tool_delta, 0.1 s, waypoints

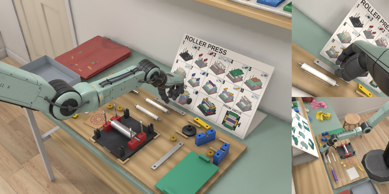R 63 893 1108, 6 100 6, 69 -9 71, 14, tips 20 40 149, 31 72 150, 8 73 150, -13 49 80. Base. Camera 965, -3 62 78, 100 4 0

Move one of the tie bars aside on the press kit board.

R501498521501500500500t500500500i500500500m500500500r500500500 B500500499
